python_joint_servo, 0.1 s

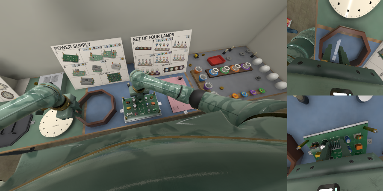R joints 37 14 -62 95 75 -120 104, 382 -45 53, 4 1 -100, -1 -100 -1, 31. L joints 40 66 -63 122 90 -98 -6, 328 305 111, -1 1 -100, 100 1 -1, 23. Torso joints 423. Base. Camera 101 -13 628, 44 -9 -89, -21 -98 0
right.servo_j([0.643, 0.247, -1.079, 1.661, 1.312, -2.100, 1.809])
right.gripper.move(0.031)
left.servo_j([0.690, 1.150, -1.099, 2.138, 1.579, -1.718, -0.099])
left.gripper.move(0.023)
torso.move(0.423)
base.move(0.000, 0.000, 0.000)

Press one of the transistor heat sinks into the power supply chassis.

right.servo_j([0.643, 0.245, -1.080, 1.659, 1.312, -2.101, 1.810])
right.gripper.move(0.020)
